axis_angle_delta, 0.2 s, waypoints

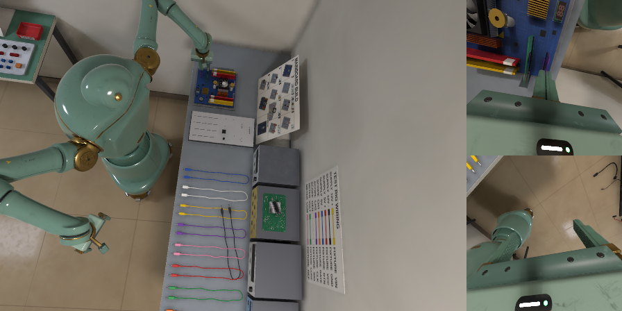R 300 -458 276, 0 0 -100, 0 -100 0, 110. L 247 498 90, -1 0 -100, -94 -35 0, 1. Base. Camera 630 -348 1371, -1 34 -94, 90 41 14

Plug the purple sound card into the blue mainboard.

right position: 0.0 0.0 0.0
left position: -0.1 -0.1 -0.3; gripper: 0.0
base: 0.0 0.0 0.0
